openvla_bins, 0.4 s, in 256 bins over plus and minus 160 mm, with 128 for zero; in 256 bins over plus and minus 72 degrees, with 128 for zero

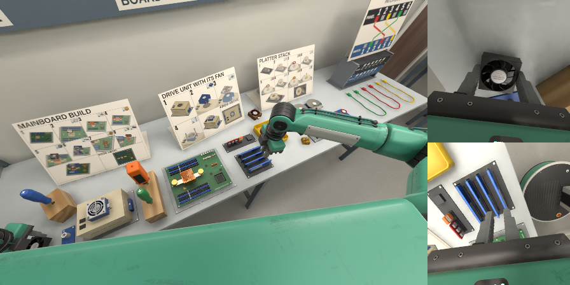R 214 40 688, 0 58 82, 18 80 -57, 18. L -640 373 592, -2 60 80, 3 -80 60, 59. Base. Camera 1582, 0 -59 -81

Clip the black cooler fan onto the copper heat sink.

128 128 128 128 128 128 41 151 68 80 128 128 128 113 128 128 128
